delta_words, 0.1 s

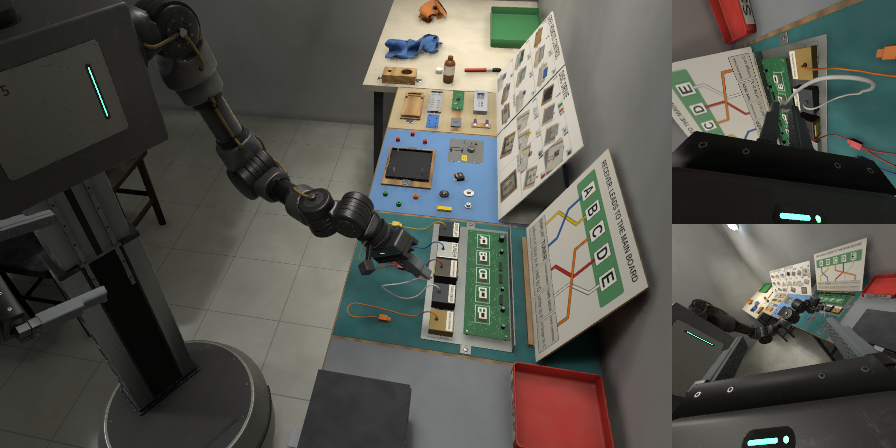R -331 420 413, 63 26 73, 62 39 -68, 110. L 149 846 752, 70 69 -17, -52 67 53, 14. Base. Camera 1779, -3 68 74, 100 5 0

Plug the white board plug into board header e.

R right 1 L right 25 up 1 near 7 tipnear 18 ccw 19 tipleft 6 close 14 B500500500
